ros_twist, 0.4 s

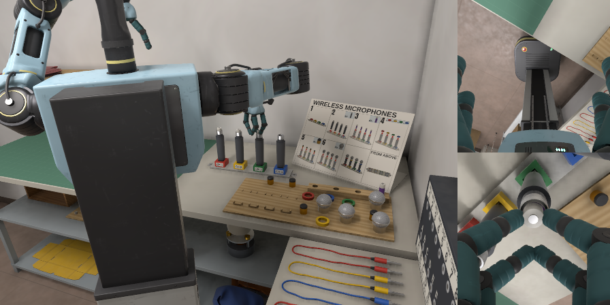R 536 -394 967, 0 0 -100, -94 -35 0, 12, tips 18 -15 130, 19 14 130, -19 6 128, -19 -6 128. L 482 38 1338, 0 0 -100, 0 -100 0, 112, tips 19 66 131, 19 -66 131, -19 -66 131, -19 66 131. Base. Camera -713 -133 1441, 91 -11 -40, -14 -99 -6

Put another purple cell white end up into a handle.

right_twist: {linear: {x: 0.000, y: 0.000, z: 0.000}, angular: {x: 0.00, y: 0.00, z: 0.00}}
right_gripper: {position: 0.020}
right_thumb: {thumb_x: 0.000, thumb_y: -0.034, thumb_z: 0.009}
right_index: {index_x: 0.000, index_y: 0.052, index_z: 0.017}
right_middle: {middle_x: 0.000, middle_y: 0.032, middle_z: 0.011}
right_ring: {ring_x: 0.000, ring_y: -0.033, ring_z: 0.012}
left_twist: {linear: {x: 0.000, y: 0.000, z: 0.000}, angular: {x: 0.00, y: 0.00, z: 0.00}}
left_gripper: {position: 0.112}
left_thumb: {thumb_x: 0.000, thumb_y: 0.000, thumb_z: 0.000}
left_index: {index_x: 0.000, index_y: 0.000, index_z: 0.000}
left_middle: {middle_x: 0.000, middle_y: 0.000, middle_z: 0.000}
left_ring: {ring_x: 0.000, ring_y: 0.000, ring_z: 0.000}
cmd_vel: {linear: {x: 0.000, y: 0.000}, angular: {z: 0.000}}
